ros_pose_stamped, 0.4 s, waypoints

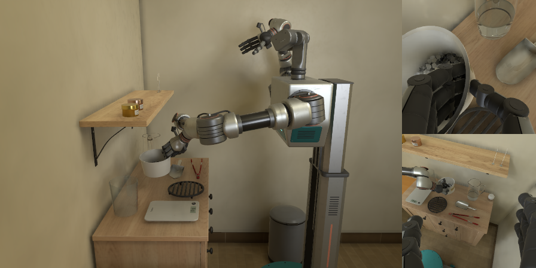R 225 -381 667, 82 22 -53, 34 -93 13, 126, tips 0 -75 145, 23 74 147, 0 74 147, -23 74 147. L 650 -86 157, 57 -39 -72, -72 -65 -22, 0, tips 0 7 141, 23 -12 146, 0 -8 145, -23 -8 145. Base. Camera 440 1442 677, 3 -97 -26, -100 -3 -1
right_pose: {position: {x: 0.2254, y: -0.3809, z: 0.6675}, orientation: {x: -0.856, y: -0.185, z: -0.482, w: 0.027}}
right_gripper: {position: 0.1261}
right_thumb: {thumb_x: 0.0000, thumb_y: -0.0753, thumb_z: 0.1451}
right_index: {index_x: 0.0230, index_y: 0.0736, index_z: 0.1467}
right_middle: {middle_x: 0.0000, middle_y: 0.0736, middle_z: 0.1467}
right_ring: {ring_x: -0.0230, ring_y: 0.0736, ring_z: 0.1467}
left_pose: {position: {x: 0.6502, y: -0.0857, z: 0.1571}, orientation: {x: 0.831, y: -0.414, z: 0.368, w: 0.049}}
left_gripper: {position: 0.0000}
left_thumb: {thumb_x: 0.0000, thumb_y: 0.0069, thumb_z: 0.1413}
left_index: {index_x: 0.0230, index_y: -0.0116, index_z: 0.1456}
left_middle: {middle_x: 0.0000, middle_y: -0.0076, middle_z: 0.1449}
left_ring: {ring_x: -0.0230, ring_y: -0.0076, ring_z: 0.1447}
base: {forward: 0.0000, left: 0.0000, turn_left: 0.000}

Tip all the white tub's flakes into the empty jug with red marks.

right_pose: {position: {x: 0.2260, y: -0.3807, z: 0.6674}, orientation: {x: -0.856, y: -0.184, z: -0.481, w: 0.026}}
left_pose: {position: {x: 0.6490, y: -0.0314, z: 0.1776}, orientation: {x: 0.854, y: -0.326, z: 0.380, w: 0.141}}
left_thumb: {thumb_x: 0.0000, thumb_y: -0.0139, thumb_z: 0.1290}
left_index: {index_x: 0.0230, index_y: 0.0062, index_z: 0.1376}
left_middle: {middle_x: 0.0000, middle_y: 0.0040, middle_z: 0.1395}
left_ring: {ring_x: -0.0230, ring_y: 0.0021, ring_z: 0.1404}
base: {forward: 0.0000, left: 0.0001, turn_left: 0.000}
